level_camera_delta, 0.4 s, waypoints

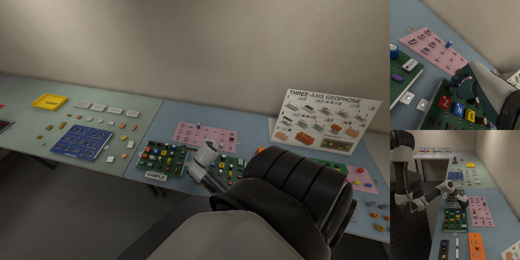R 54 687 394, 1 100 6, 23 -6 97, 0, tips 15 39 124, 24 54 126, 6 55 125, -10 42 56, -22 42 51. Base. Head -41 52. Camera 737, 0 78 62, 100 0 0

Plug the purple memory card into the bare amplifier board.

R500503501499500500499t501512496i498494498m500494497r501499500l501499501 B500500500
